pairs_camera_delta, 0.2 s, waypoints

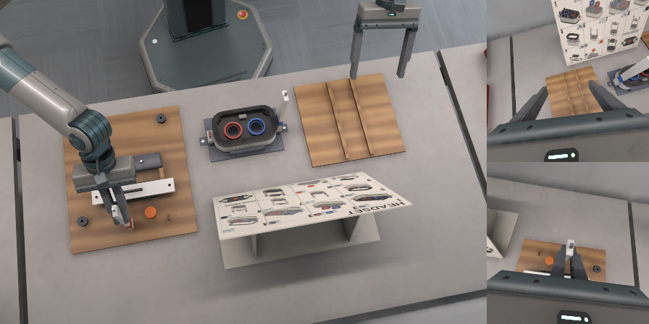R -292 133 1100, 8 75 65, -98 17 -8, 11. L 325 -218 1118, 1 79 61, -100 4 -4, 105. Camera 1218, 2 -30 -95

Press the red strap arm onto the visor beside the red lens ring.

R: position x=-1 y=+0 z=-1 rotation rx=+0.1 ry=+0.0 rz=+0.0 grip=-11 | L: rotation rx=+0.0 ry=-0.1 rz=+0.0
